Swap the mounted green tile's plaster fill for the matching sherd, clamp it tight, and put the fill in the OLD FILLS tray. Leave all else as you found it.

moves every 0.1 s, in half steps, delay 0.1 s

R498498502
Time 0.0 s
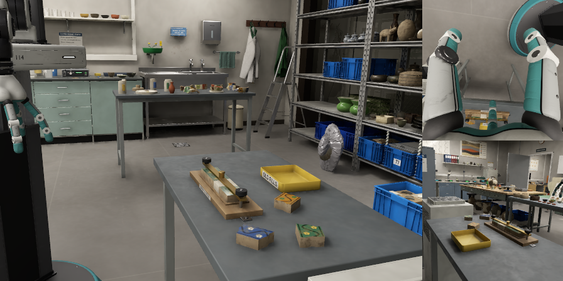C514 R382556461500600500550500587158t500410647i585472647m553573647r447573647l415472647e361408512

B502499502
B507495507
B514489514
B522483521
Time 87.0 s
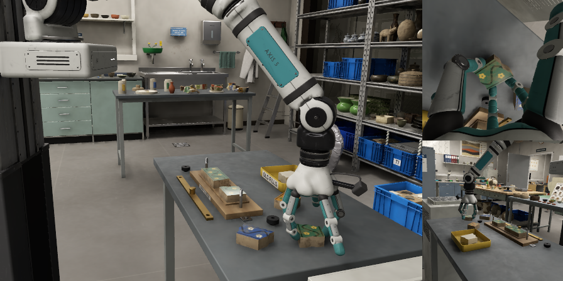C514 R554598436500600500400500508054t500465648i613463629m520529648r480529648l387463629e485464462

Rt500505498i494502505l504501503
Ri494502505m499497499r501496499l502501502
Ri494502505
Ri494502505l499500499
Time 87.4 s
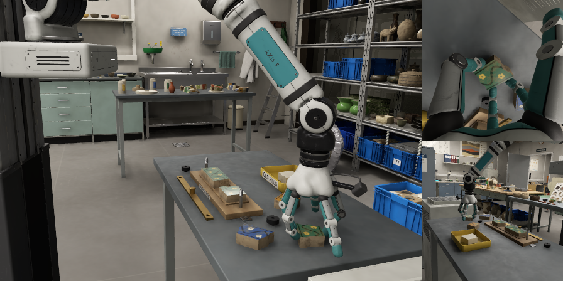C514 R553598436500600500400500508055t500464646i607465634m521529646r480529646l396466637e485464462

R498494500i494502504
R498478500
R498458500500496500500l502501501
R496432503500476500500i498501501l504501502
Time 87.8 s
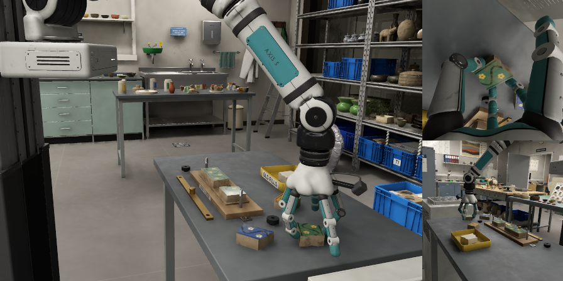C514 R553596436500600500400500508055t500464647i599468640m520529646r479529646l396466637e485460463

R490414512500452500500
R475420536500422500500m500497499l505501503
R459442561500400500500
R450468572500392500500
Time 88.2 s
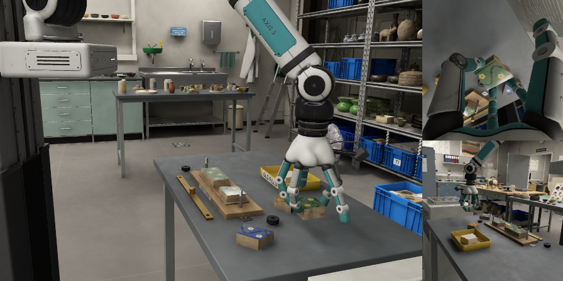C514 R551581440500600500404500473055t500464647i598469640m521529646r479529646l400468639e482447465

R449486575500392502500
R450496570500392502500
R454498568500390500500
R453498566500390500500
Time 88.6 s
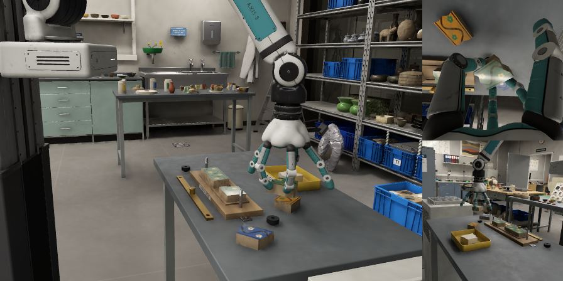C514 R540577458500600500463500407055t500464647i598469640m521529646r480529646l403468641e479433475

R453496566500390502500
R453496564500390502500
R453498564502390500500
R451498566502392500500
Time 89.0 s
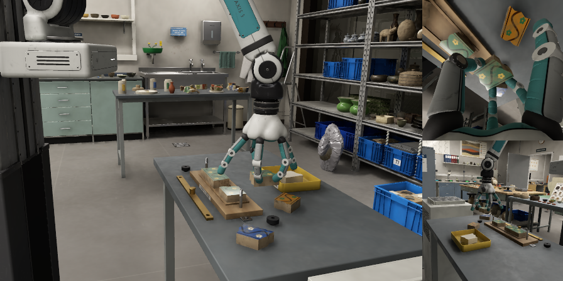C514 R531577470500600499535499406055t500464647i598469640m521529646r480529646l403468641e477428480

R452498568500392502500r500496499
R450498572500390502500
R447504575500392500500
R448516573500400500500
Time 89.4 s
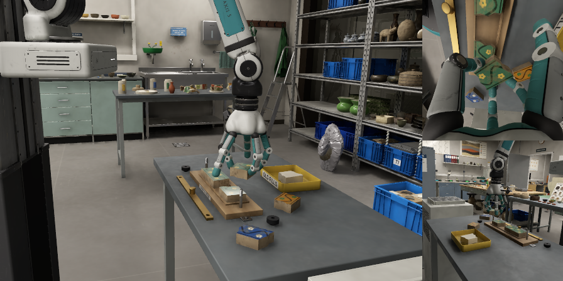C514 R521577486500600499593500462055t500464647i598469640m521529646r479528646l403468641e475424489

R453530564500414502500
R472538539502442502500
R488536512502470500500
R498520498502488500500
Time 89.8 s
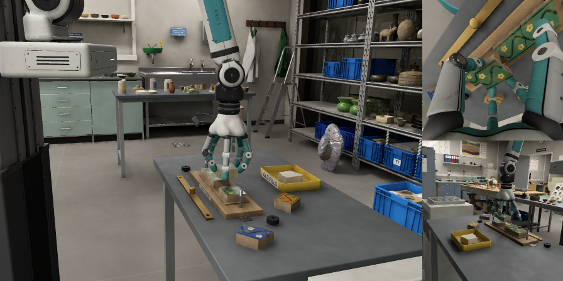C514 R512584500500600500597500526055t500464647i598469640m521529646r479528646l403468641e477427498

hold
R498498498
hold
hold
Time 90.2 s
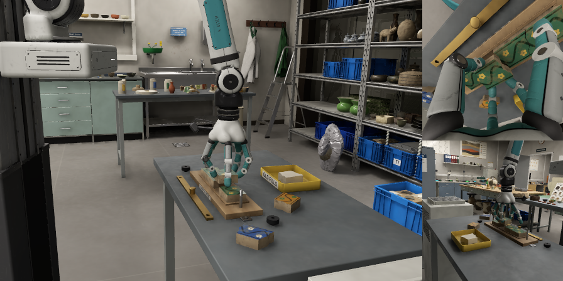C514 R512586499500600500596500529055t500464647i598469640m521529646r479528646l403468641e478427498

hold
hold
hold
R499498496
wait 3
R498498498494500499500
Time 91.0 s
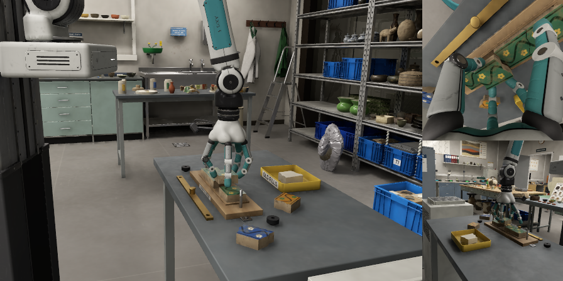C514 R512586499500600500596500529055t500464647i598469640m521529646r479528646l403468641e478428497

R496500501486500498500
R496502503483498496500
R498504502490498498500
R500504500496500499500
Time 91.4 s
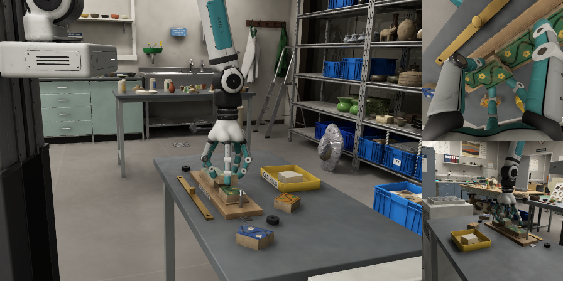C514 R512587499501600492596501529055t500464647i598469640m521529646r479528646l403468641e478428501

R498502500
R496502501
R496504499507500503500t500506498m501497500
R499506494513500504500
